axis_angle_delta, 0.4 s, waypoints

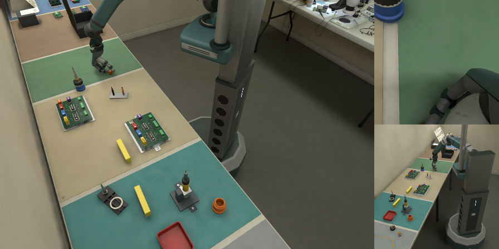R 525 323 7, -57 -16 -80, 77 22 -60, 21, tips 19 3 125, 20 37 110, 6 40 64. Base. Camera -426 1075 849, 33 -57 -75, -86 -51 1

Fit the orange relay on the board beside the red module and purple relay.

position: 0.0 0.0 2.5; gripper: 2.2; thumb: -0.4 1.7 0.0; index: -0.5 3.1 1.6; middle: 0.1 0.4 1.1
base: 0.0 0.0 0.0
